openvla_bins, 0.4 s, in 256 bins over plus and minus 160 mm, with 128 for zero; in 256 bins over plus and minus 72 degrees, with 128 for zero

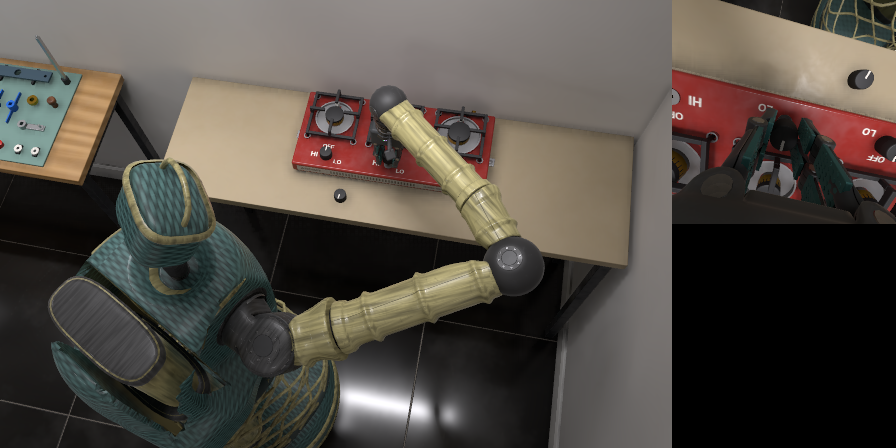R 137 -179 1781, 7 41 91, -96 -21 17, 30. Base. Camera 2482, -8 -41 -91

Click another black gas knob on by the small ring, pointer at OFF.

128 133 139 128 128 128 0 128 128 128
